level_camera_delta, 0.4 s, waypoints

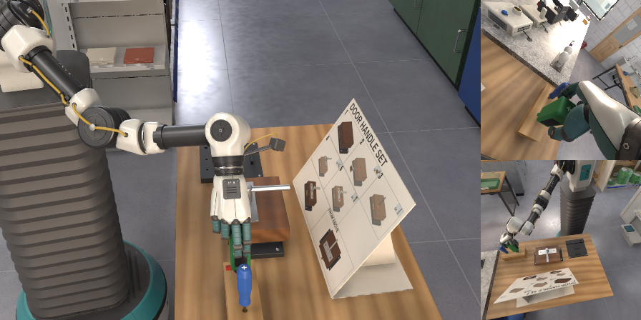R -14 816 825, -1 100 0, 9 0 -100, 62, tips 15 8 124, 24 85 125, 7 85 126, -10 40 66, -21 39 59. Base. Camera 1010, -1 60 80, 100 1 0

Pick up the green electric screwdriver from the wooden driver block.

R500500500501499499489t500506500i500495500m500495500r500500500l500500500 B500500500
